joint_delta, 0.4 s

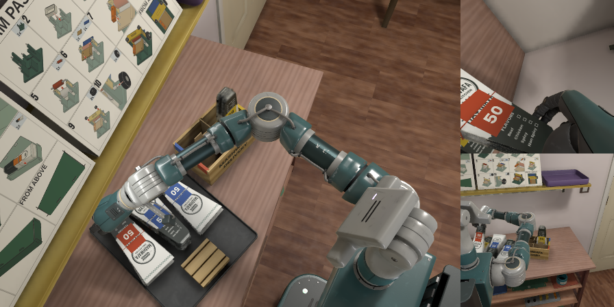R joints 94 14 -96 77 73 -43 -14, 672 124 215, 50 -12 -86, 24 97 0, 46, tips 15 12 125, 24 75 125, 6 72 125, -10 43 56, -22 42 51. Torso joints 687. Base. Camera 175 280 1317, 25 -38 -89, -87 -49 -4

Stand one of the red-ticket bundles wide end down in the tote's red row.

R554520507664433427665485t500510499i499495500m500496499r500500500l501499501 T502 B500500500
